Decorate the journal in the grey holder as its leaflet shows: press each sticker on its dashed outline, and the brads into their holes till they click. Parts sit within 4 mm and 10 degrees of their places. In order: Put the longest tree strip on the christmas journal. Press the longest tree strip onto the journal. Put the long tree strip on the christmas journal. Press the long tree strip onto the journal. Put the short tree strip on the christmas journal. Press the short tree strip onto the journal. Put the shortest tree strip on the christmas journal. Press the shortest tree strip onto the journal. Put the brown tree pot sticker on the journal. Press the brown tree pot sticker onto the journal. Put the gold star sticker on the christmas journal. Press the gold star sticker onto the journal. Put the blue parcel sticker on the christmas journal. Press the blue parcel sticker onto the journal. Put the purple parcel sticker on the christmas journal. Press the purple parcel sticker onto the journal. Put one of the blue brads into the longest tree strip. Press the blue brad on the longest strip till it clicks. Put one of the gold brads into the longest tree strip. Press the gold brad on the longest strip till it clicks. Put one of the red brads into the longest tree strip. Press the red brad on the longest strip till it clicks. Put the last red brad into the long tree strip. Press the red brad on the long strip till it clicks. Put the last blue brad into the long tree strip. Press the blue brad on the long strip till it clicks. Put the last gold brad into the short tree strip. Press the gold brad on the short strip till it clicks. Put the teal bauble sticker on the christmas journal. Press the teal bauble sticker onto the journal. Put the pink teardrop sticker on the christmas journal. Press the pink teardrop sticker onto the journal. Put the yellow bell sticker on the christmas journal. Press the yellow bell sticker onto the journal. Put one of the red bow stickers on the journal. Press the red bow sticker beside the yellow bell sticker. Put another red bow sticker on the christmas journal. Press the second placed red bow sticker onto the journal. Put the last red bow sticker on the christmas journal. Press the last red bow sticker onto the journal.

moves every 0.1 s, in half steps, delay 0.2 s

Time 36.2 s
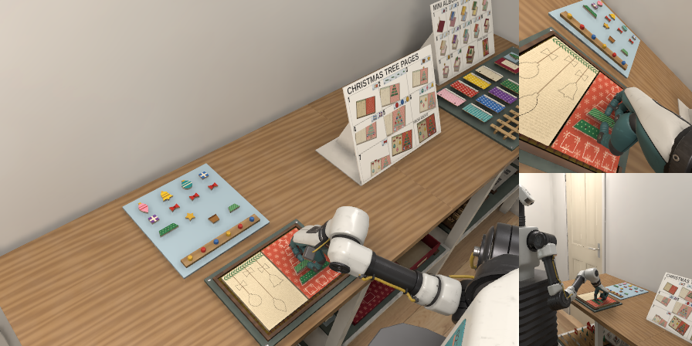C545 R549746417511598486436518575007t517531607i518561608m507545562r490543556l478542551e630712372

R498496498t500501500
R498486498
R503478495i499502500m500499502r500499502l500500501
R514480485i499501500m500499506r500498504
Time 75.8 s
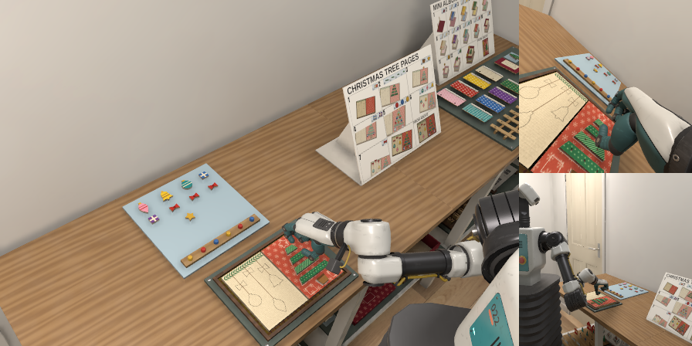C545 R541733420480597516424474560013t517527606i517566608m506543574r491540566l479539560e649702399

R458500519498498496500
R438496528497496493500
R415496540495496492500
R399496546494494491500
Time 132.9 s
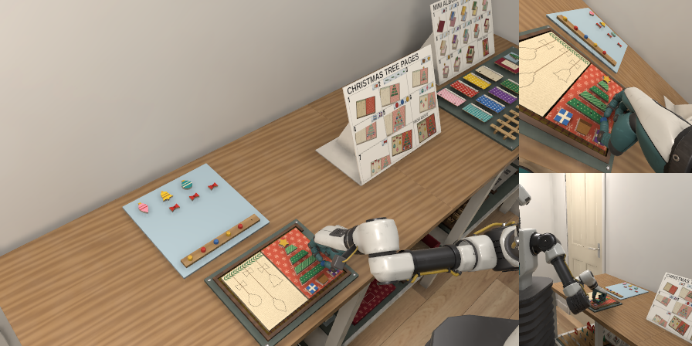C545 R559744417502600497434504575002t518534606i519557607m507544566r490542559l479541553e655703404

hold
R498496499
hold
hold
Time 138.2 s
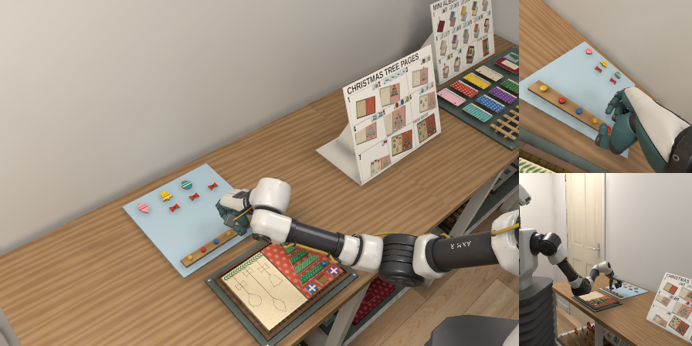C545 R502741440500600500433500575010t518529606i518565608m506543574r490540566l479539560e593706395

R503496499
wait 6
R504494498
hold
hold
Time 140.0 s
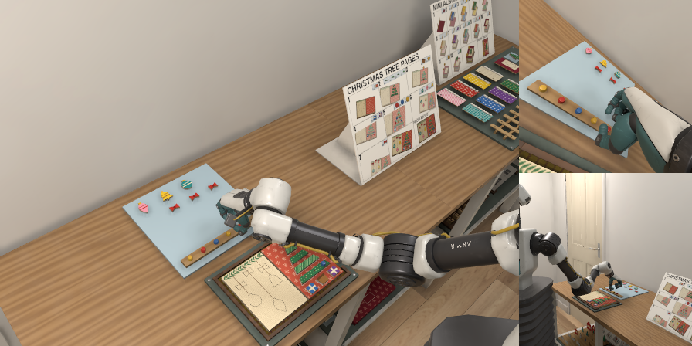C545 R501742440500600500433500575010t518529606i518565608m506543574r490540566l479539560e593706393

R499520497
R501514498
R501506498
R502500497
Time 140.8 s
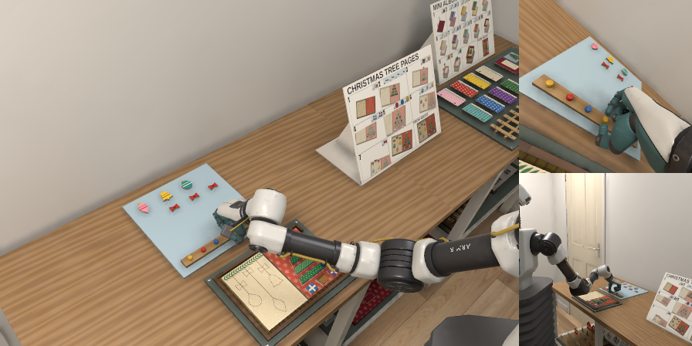C545 R500748438500600500433500575010t518529606i518565608m506543574r490540566l479539560e592706392

Rt500503500i501495500
Ri501495500
Rt500503500i500495500
Rt500500499i500498499
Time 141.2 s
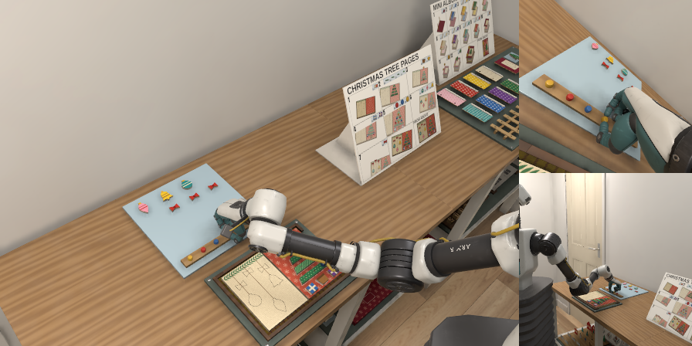C545 R500748438500600500433500575002t518533607i519558608m506543574r490540566l479539560e592706392

Rt500502498i500497497m500500498r500500498l500501498
Rt501505497i501495496m500500497r500500497l501500497
Rm500500497r500500497l501500497
Rt500506498i501493497m500500497r500500497l501500497
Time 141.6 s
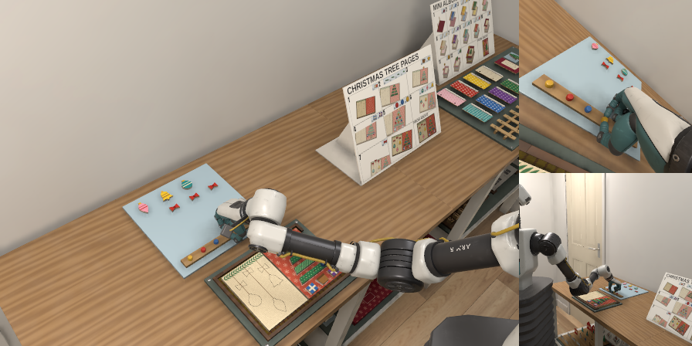C545 R500748439500600500433500575001t518534606i518557608m506543572r490540564l479539558e592706392

Rm500500497r500500497
Rm500500497r500500497l500500498
Rm500500497r500500497l500500498
hold
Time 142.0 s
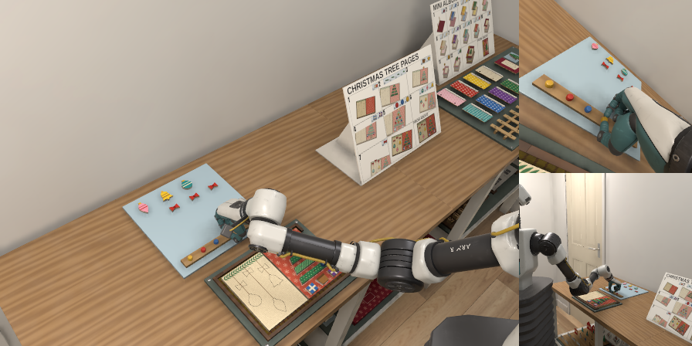C545 R500748438500600500433500575001t518534606i518557608m506543568r490540560l479539555e592706392

Rm500500497r500501498l500501498
R501492498
R501484498
R501466498m500501498r499501499l500501499
R504446498
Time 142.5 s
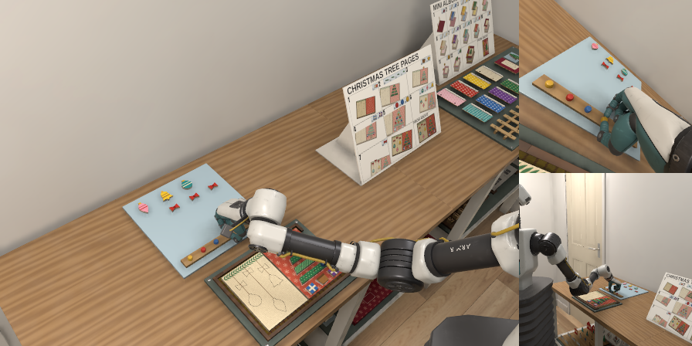C545 R500748439500600500433500575001t517534606i518557608m506543565r491541558l479540553e592706392

R522438489
R551442474m500501499r500501499l500501499
R579460462499502497500
R596478454
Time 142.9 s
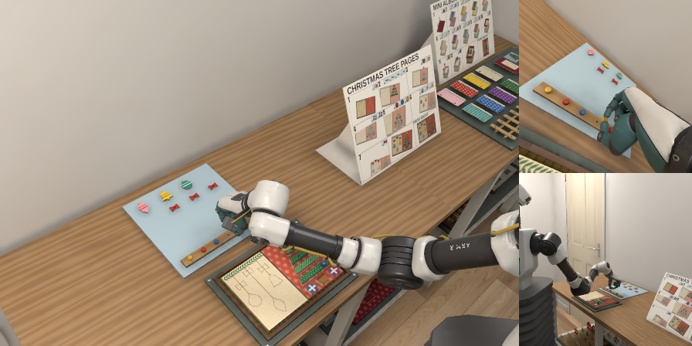C545 R503738437500600500433500575002t517534606i518557608m506544563r490541557l478541552e596707394

R603492451497500498500
R606498451497500498500
R604498450
R603498451
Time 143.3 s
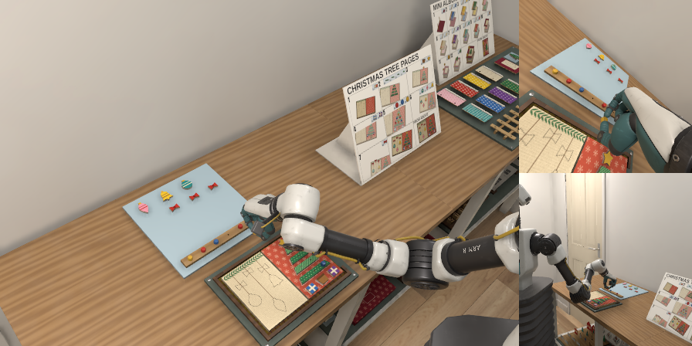C545 R519734430501600500434501575002t517534606i518557608m506545562r490542556l478542551e610711396

R604500450497500498500
R601500450
R589508454498500496500
R569524467
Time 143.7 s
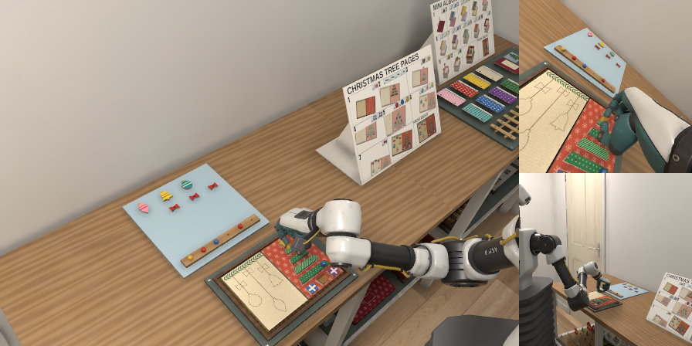C545 R542734419501600498434502575002t517534606i518557608m506545562r490542556l478542551e637710399

R541532479
R517530490498500499500
R503520495
hold
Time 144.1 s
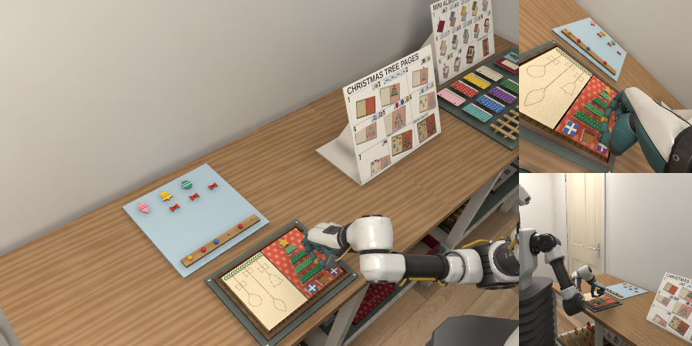C545 R554738414502600498434503575002t517534606i518557608m506545562r490542556l478542551e647710396

R499502497
hold
hold
hold
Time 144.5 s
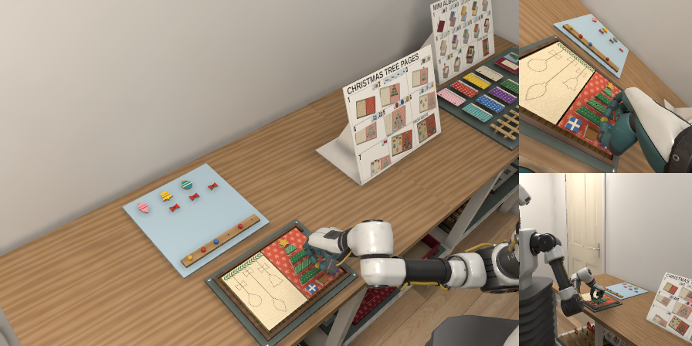C545 R555741413503600497434504575002t517534606i518557608m506545562r490542556l478542551e649710395

R497498498
hold
hold
hold
hold
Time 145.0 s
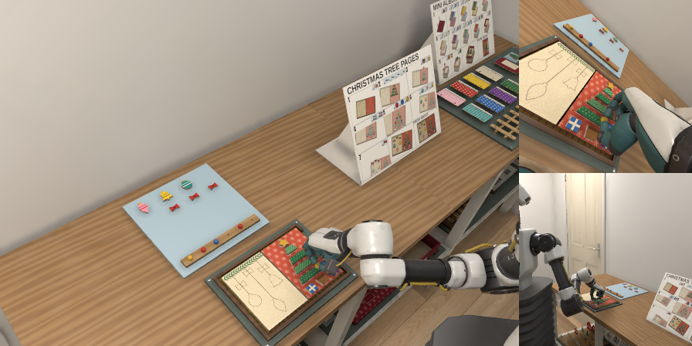C545 R555741413503600497434504575002t517534606i518557608m506545562r490542556l478542551e648710394

hold
hold
R497500498
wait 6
R497498498
R495502494
R493504493
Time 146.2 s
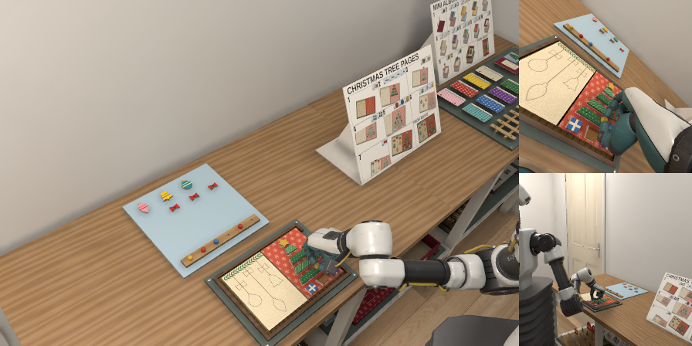C545 R554742413503600497434504575002t517534606i518557608m506545562r490542556l478542551e648711394

R493506493
R496506495
R499506497
R500508500500502500500
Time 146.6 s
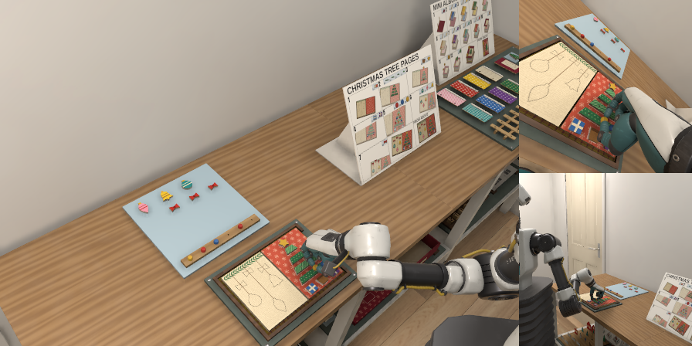C545 R553743412503600497434504575002t517534606i518557608m506545562r490542556l478542551e647712391

R498508499
R499506497
R499506497
R498498499
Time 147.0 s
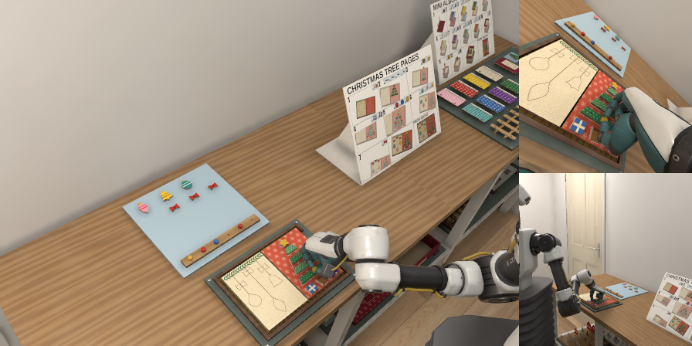C545 R553745413503600497435504576002t517534607i518557608m506545562r490542556l478542551e647712390

hold
hold
hold
hold
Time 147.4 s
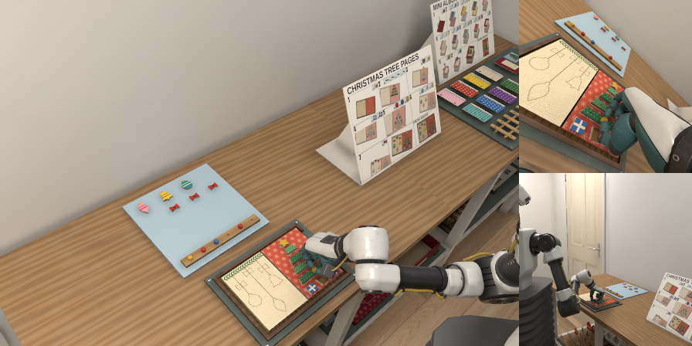C545 R553745413503600497435504576002t517534607i518556608m506545562r490542556l478542551e647712390

hold
R499498497t501504498i501495497r500501500
Rt500501499i500499499r500501500
Rt500499500i500501500r500499500
Rt500496502i500503500r500499500
Rt500494502i500505500
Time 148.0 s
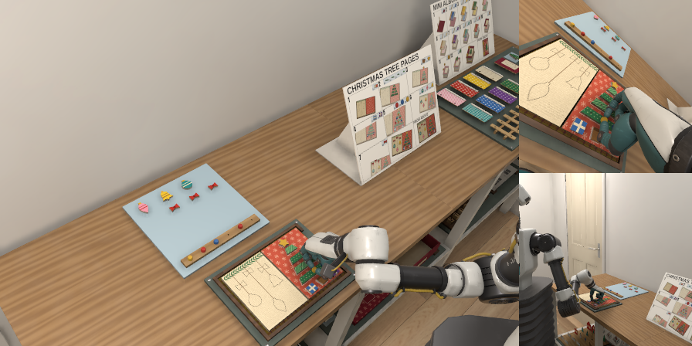C545 R553745413503600497435504576002t518534607i518557608m506545562r490543556l478542551e647712390

Rt500495501
Rt500500499i499504500m500499505r500498502l500499501
Rt500502498m500499506r500499506l501498505
R498496499m500500506l500499504
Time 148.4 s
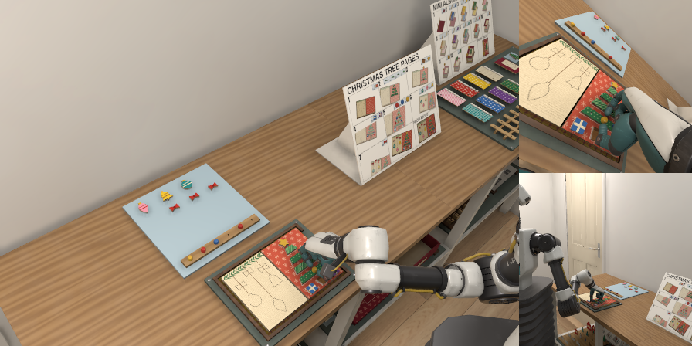C545 R553745413503600497435504576011t517528608i518562608m506545563r490542556l478542551e647712390

R497488498m500500506r500500504l501498504
R494480501m500500505r500500502l501498503
R489482509m500500502r500500502l501499503
R484492516m500500502r500500502
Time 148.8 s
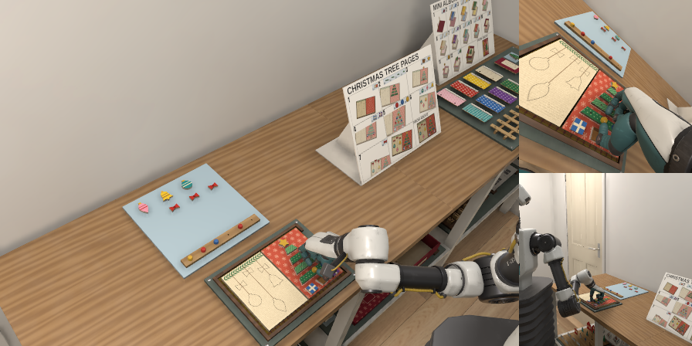C545 R553744413503600497435504576009t518530606i518564608m506544571r490540562l479539556e646712391

R488502511r500500502
R495508504r500500502l500500501
R499510497m500500501
R503512495
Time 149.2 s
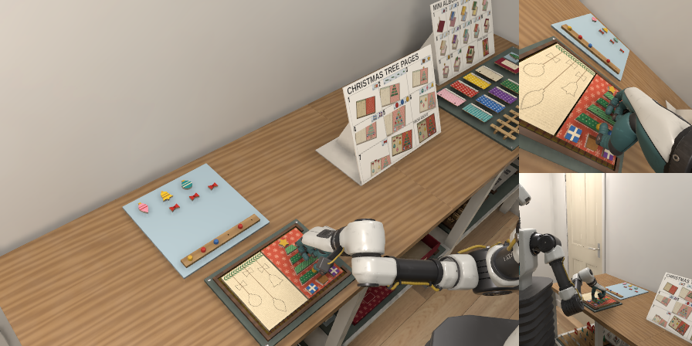C545 R551743415503600497435504576009t518530606i517564608m506544573r490540565l479539558e645711394

R503516495t500500501
R505518496
hold
hold
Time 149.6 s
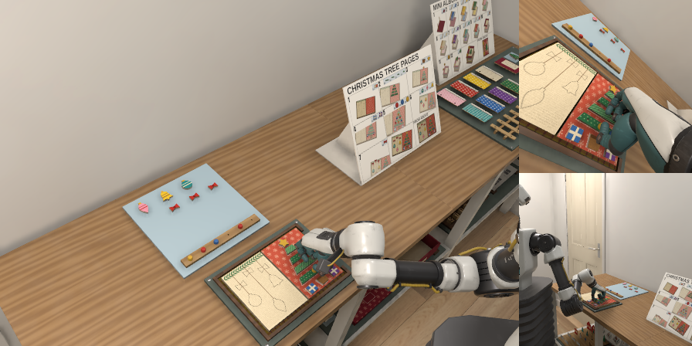C545 R551744415502600497435503576007t517532604i517564608m506544574r490540566l479539559e645712393

Rt500496505
hold
Rt500495506
R500508500
R496500502t501493506i500501499
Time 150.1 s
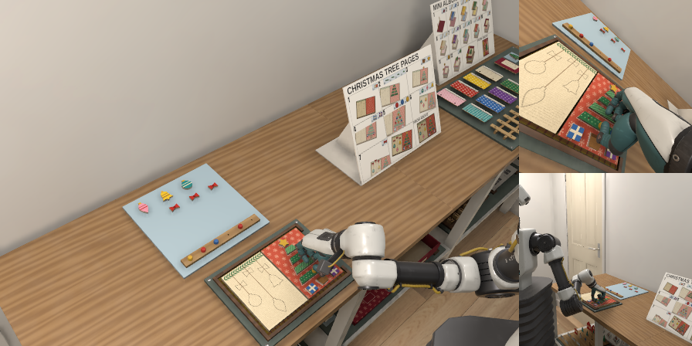C545 R551744414502600497435503576006t517533603i517564608m506544574r490540566l479539559e645712393

R494480501t501492506
R497456498
R471444500t500497502
R429454508502498501500t499502497
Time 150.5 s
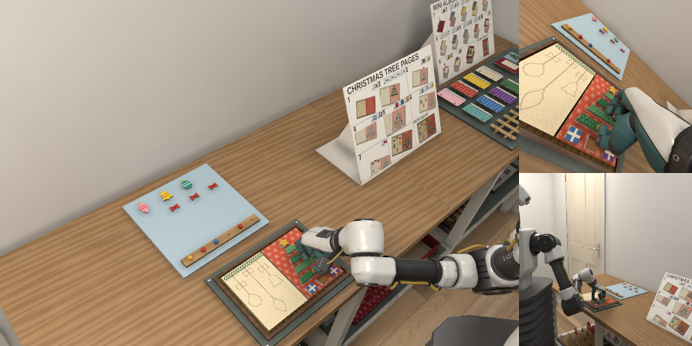C545 R551741415503600497435504576014t518525610i518565607m506544574r490540566l479539559e644711396

R396472514t499504496
R384488518
R382496521502500501500
R382498521503500502500
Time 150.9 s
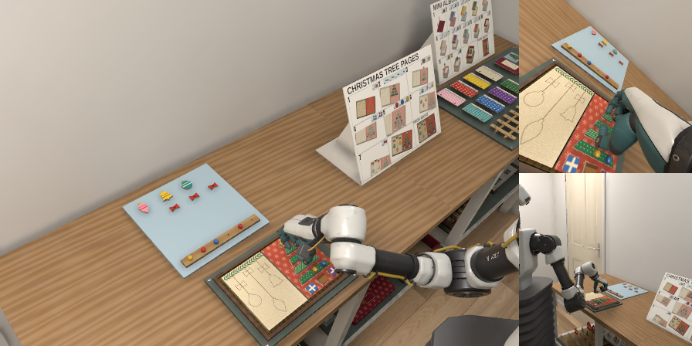C545 R534734418502600497434504575011t517528606i518565607m506544574r490540566l479539559e623714392

R383498520
R386496519503498502500
R384496521
R384496521502500504500
